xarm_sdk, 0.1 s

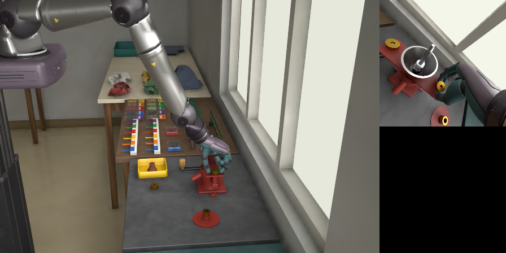R 630 -64 119, 0 0 -100, 99 16 0, 27, tips 15 22 125, 25 64 126, 7 65 126, -10 41 66, -21 39 60. Base. Camera 423 -1216 751, 10 92 -38, 99 -10 0
arm.set_servo_cartesian([629.8, -64.4, 119.4, 179.9, 0.2, 99.3])
arm.set_gripper_position(243)
arm.move_thumb(15.2, 21.9, 124.9)
arm.move_index(24.5, 63.9, 126.0)
arm.move_middle(6.8, 64.8, 126.1)
arm.move_ring(-9.9, 40.5, 66.2)
arm.move_little(-21.5, 39.3, 59.5)
base.move(0.0, 0.0, 0.0)

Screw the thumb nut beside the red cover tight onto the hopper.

arm.set_servo_cartesian([628.3, -64.7, 118.8, 180.0, 0.1, 99.2])
arm.set_gripper_position(69)
arm.move_thumb(16.7, 43.3, 119.8)
arm.move_index(22.4, 55.5, 122.9)
arm.move_middle(5.7, 54.0, 122.1)
arm.move_ring(-9.9, 40.5, 63.7)
arm.move_little(-21.0, 39.3, 57.0)
base.move(-0.1, -0.2, 0.0)
